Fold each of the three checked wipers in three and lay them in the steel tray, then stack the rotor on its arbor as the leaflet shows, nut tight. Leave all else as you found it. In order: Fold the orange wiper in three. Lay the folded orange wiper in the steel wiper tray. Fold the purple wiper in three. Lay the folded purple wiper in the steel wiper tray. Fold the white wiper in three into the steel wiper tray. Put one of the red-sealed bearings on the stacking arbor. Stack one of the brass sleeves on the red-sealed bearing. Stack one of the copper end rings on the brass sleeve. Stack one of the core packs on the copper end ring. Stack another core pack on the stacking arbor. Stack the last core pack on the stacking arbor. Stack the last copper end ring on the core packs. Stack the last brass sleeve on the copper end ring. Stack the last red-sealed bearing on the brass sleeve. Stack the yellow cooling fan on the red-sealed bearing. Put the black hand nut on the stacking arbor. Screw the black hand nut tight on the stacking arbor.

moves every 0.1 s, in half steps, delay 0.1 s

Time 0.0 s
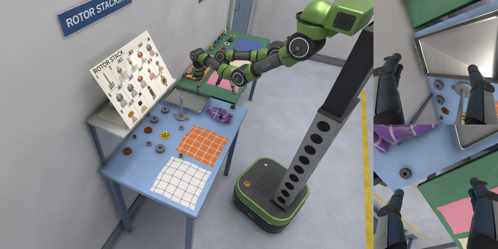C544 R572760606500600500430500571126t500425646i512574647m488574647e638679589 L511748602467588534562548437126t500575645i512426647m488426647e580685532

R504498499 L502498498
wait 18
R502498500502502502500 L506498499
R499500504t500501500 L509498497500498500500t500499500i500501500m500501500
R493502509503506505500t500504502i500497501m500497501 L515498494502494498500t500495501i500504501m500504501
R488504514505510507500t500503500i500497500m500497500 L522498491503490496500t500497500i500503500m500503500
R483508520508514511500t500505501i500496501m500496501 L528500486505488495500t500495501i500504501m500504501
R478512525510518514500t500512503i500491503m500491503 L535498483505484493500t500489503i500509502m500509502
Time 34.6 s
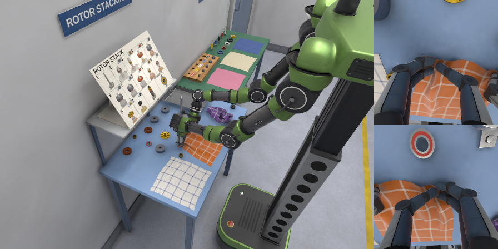C544 R514785526500600500543500590000t500496641i512507644m488507643e600701518 L497785498498600497543503590002t500508642i512489644m488490644e555698434

L503508496
L503506496t500499500i500502500m500502500
Lt500495498i500505499m500505499
Lt500490496i500508497m500508497
Lt500486493i500512495m500512495
Lt500485492i500512495m500512495
L504506499t500484491i500513494m500513494
hold
Lm500513494
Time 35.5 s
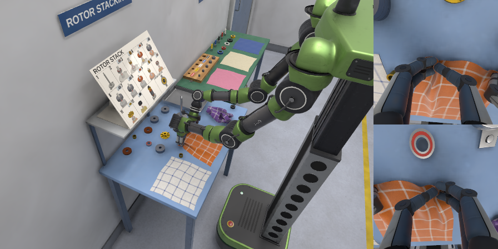C544 R514785526500600500543500590000t500496641i512507644m488507643e600701518 L497785498499600497543503590000t500505641i512494643m488494643e555698434

hold
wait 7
R504502499 L503506496
R504500499500500502500 L503502494502500500500
R507494497501500504500 L503498492504500503500
R507488495503500507500m500487494 L506492491505500505500
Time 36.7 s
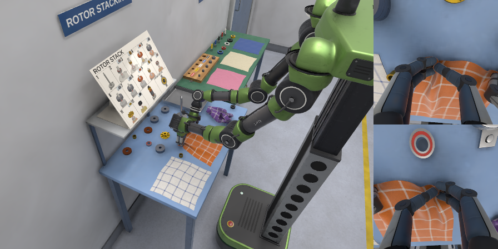C544 R514785526499600500543500590000t500496641i512507644m488507643e600701518 L497785498498600498543503590000t500505641i512494643m488494643e555698434

R509482493505500509500 L506486487507500507500
R511476492506500511500i500486494 L509478483509500509500
R516474490508500513500 L511472481510500514500
R518472489509500518500 L513470480512500516500
R522470489509500520500 L517470480511502520500
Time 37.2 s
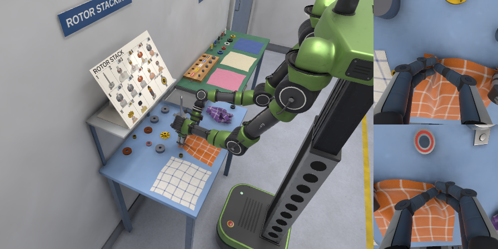C544 R516781524492600504543500590000t500495641i512507644m488507644e607704515 L499782495492600503543501590000t500505641i512494643m488494643e561703428

R524470488511500522500 L520470479513500522500
R527470486510500524500 L524472477512500524500
R528474486512500524500 L526474478512500524500
R531478485512500524500 L528478478512500524500
R533482485512500526500 L530480478512500526500
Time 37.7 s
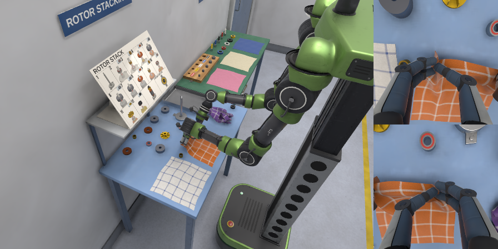C544 R520775522477597511543500590000t500495641i512507644m488507644e622708510 L502776491477597512544500590000t500505641i512494643m488494643e575708419

R533484483512500526500 L530484478512500526500
R535486483514500527500 L532486477512500526500
R535488483514500527500 L532488479512500526500
R537492484514500527500t500516492 L534492479514500528500
R537498484514500528500 L534498479514500528500
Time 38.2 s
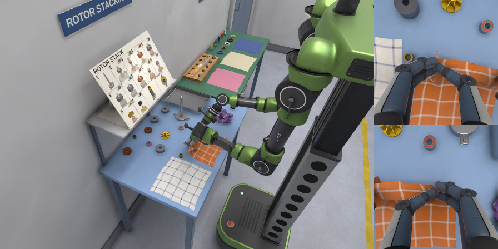C544 R526772519460590519543500590000t500495641i512507644m488506644e638710506 L508773488460590520544500590000t500505641i512494643m488494643e588710409

R537502486514500528500 L535504481514500528500
R537508484514500528500t500516491i500486494m500487494 L535508481512500528500t500484491
R537512486514500528500 L535512481512500528500
R535514485514502527500 L533514481514500527500m500513494
R535516485514502527500m500486493 L533516483514500527500
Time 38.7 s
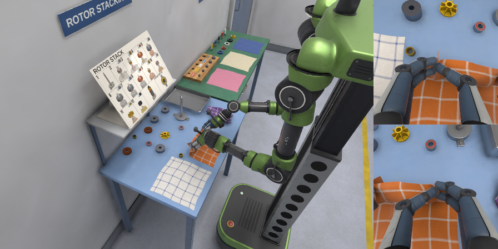C544 R532773516443578527543500590000t500495641i512507644m488506644e653709504 L514773484444578527544500590000t500505641i512494643m488494643e600709399

R532520487512500526500i500486493 L531520483512500526500
R530522487512500524500 L529522484512500526500
R528524488511500522500 L527524486511500522500
R526526490511500520500 L525526486509500520500
R522524491509500518500 L520524489507500517500
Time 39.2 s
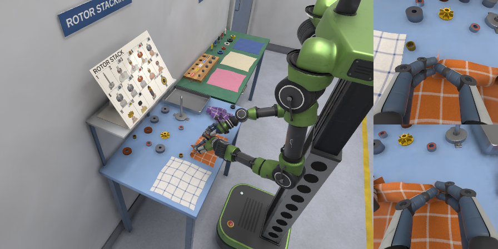C544 R538776513431565532543500590000t500495641i512506644m488506644e662707504 L520777482432565534544500590000t500505641i512494643m488495644e606708391

R517522495508500513500 L516522488506500515500
R515516496505502509500 L509518491504498511500
R510512500503502507500 L507512493
Li500512495
hold
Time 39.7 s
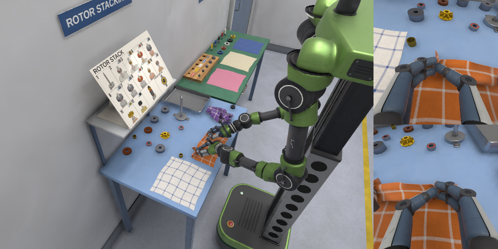C544 R540779512426558535543500590000t500495641i512506644m488506644e665706505 L522780480427558535544500590000t500505641i512494643m488495644e607707389

hold
Lt500483491i500513494
R502502500
hold
R500500500502500502500 L498500500501500504500
R498498502503500507500 L496496501505500509500
R493494503506500513500 L493492505508500513500
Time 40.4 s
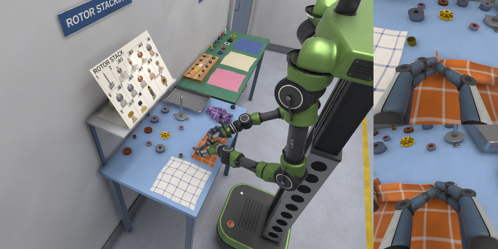C544 R541780512426557535543500590000t500495641i512506644m488506644e665706505 L523780480426557536544500590000t500505642i512495644m488495644e607707389

R489490504509500520500 L489490506509500520500
R485488506513500522500 L487488508510500524500
R485488508514500525500 L487486508512500526500
R485488508512500524500 L487486506512500524500
R487488506511500522500 L489488504511500522500
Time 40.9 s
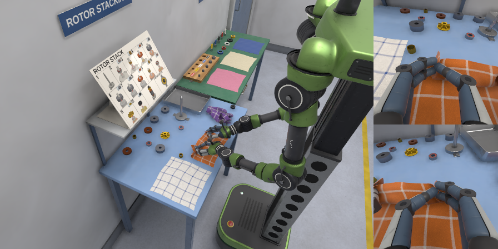C544 R538777513419545538543500590000t500495641i512506644m488506644e664707505 L520778482420545539544500590000t500505642i512494644m488495644e606707389

R489490504507502517500 L491490503508500515500m500513493
R495492503
hold
R502498502502500502500
L500498500500500502500
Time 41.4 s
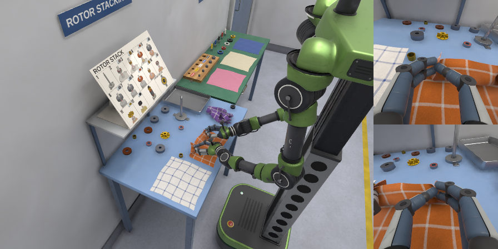C544 R536776514415535541544501590000t500495641i512506644m488506644e662707506 L519776482416535541544500590000t500505642i512494644m488495644e605708391

hold
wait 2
R504498501m500487494 L501500496m500513494
R508498503t500507496i500495497m500495497 L501500492t500493496i500504498m500504498
R510500504t500488502i500511501m500512501 L502500488t500512502i500488502m500488502
R511500506t500475504i500523503m500523502 L502498488t500525504i500482503m500479503
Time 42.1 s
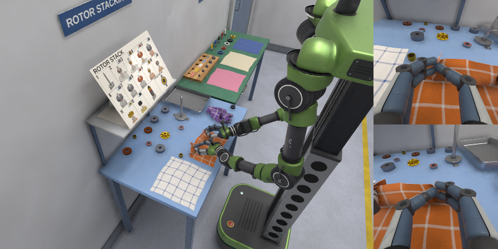C544 R536776514415534541543500590000t500495641i512506644m488506644e662707505 L519776482416534541544500590000t500505642i512494644m488494644e605708391

R511500506t500473504i500524503m500524503 L504498488t500527504i500475503m500475502
R509498506t500482502i500516501m500516501 L504498488t500517502i500483501m500483501
R509498506t500493500i500507500m500507500 L504500488m500492500
R510498504t500499500i500502500m500502500 L502500488i500497500
R512496502498500498500 L506496489498500498500
